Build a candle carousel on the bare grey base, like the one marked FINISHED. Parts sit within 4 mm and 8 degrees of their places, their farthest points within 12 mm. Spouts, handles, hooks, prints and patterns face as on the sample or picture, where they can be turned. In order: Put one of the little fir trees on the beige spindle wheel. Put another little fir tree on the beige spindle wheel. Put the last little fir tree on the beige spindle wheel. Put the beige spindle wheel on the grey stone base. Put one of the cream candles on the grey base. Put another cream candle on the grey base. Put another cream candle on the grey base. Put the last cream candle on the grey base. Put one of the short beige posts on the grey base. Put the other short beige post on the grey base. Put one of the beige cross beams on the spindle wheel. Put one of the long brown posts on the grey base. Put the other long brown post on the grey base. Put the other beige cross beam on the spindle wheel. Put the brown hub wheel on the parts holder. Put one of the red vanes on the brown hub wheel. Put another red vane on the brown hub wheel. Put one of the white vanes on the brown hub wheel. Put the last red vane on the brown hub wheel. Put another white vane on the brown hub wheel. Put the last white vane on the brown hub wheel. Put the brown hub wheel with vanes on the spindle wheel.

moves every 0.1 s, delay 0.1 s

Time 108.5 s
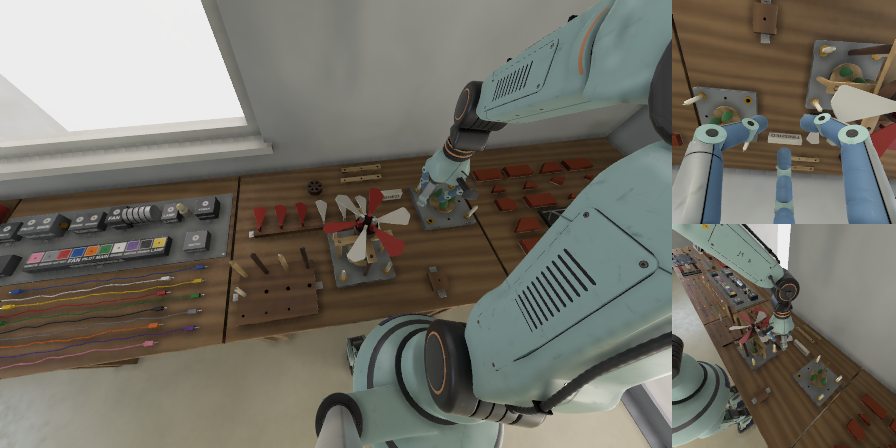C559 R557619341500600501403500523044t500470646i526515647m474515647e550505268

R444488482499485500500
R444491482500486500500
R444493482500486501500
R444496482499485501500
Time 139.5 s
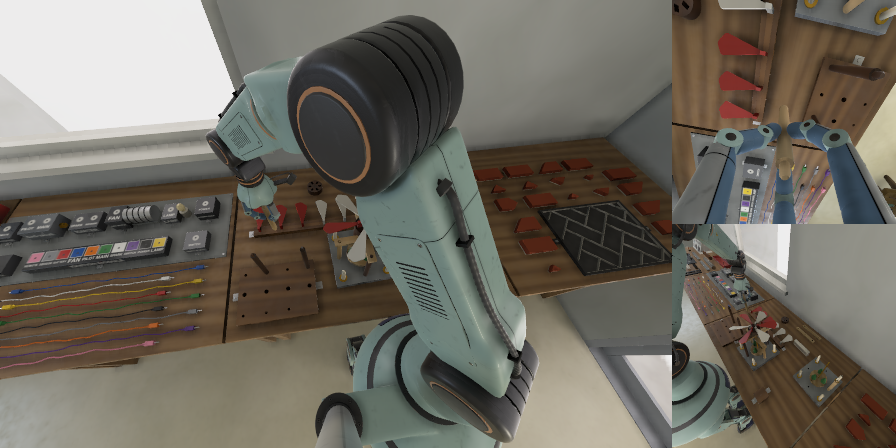C559 R452636340500600500482500402009t500488645i511506645m489507645e506526289

R544503540501510499500
R545503538501511499500
R547502534501511500500
R550501531500511500500
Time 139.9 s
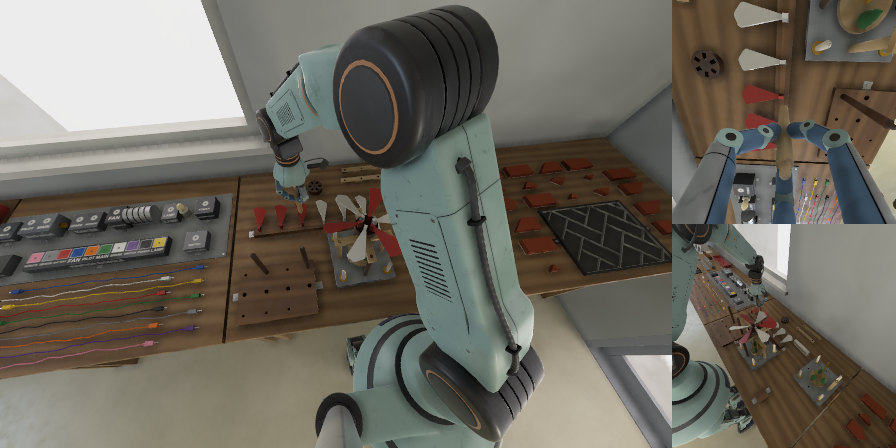C559 R471638357500600500467500406009t500488645i511506645m489507645e514526297

R552501527500511499500m531479471
R555502523500512499500
R556503518501512499500
R557505515501511500500
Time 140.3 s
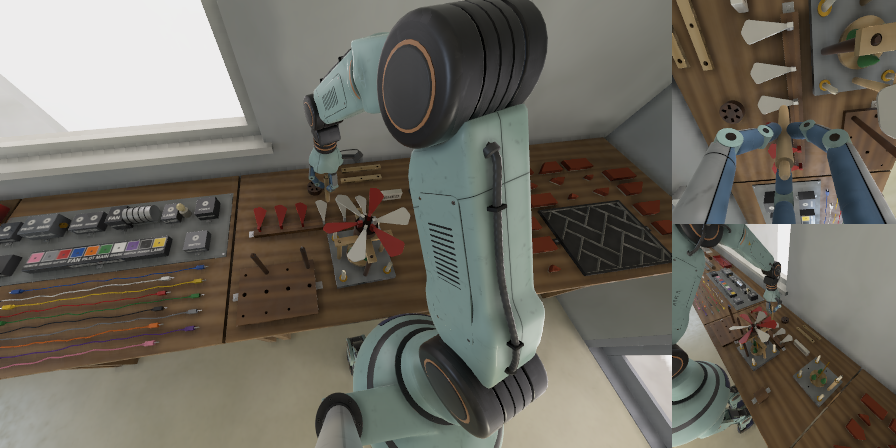C559 R498639368500600500449500414009t500488645i511506645m489507645e527525302

R557506513500511500500
R558507510500511499500
R558508509500511499500
R558509507500511499500
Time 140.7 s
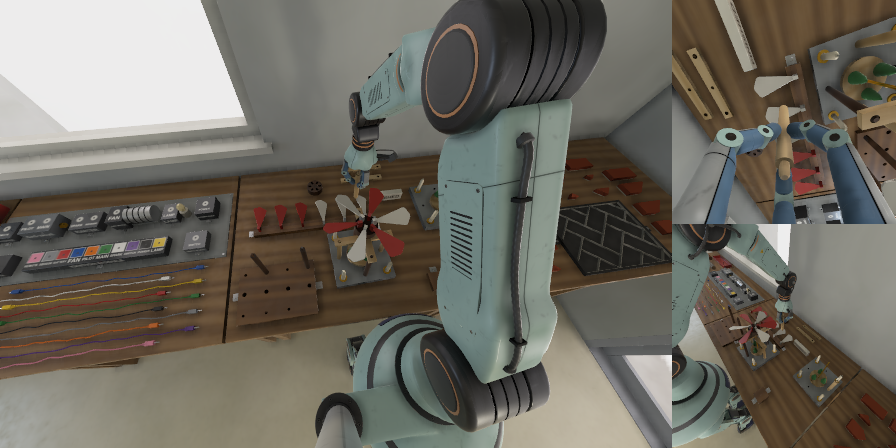C559 R520641373500600500437500422009t500488645i511506645m489507645e535525304

R558510506500510499500
R558511506500509499500
R558512505500509500500
R558512505501508500500
